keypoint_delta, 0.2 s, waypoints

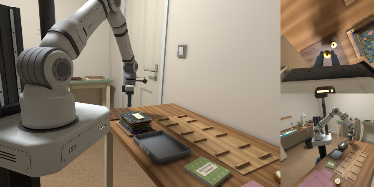R -52 297 1029, 0 100 0, 4 0 -100, 24. Base. Camera 363, 1 22 98, 100 -4 0

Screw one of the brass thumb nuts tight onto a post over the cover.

R507484473495500491503500509 B500500500
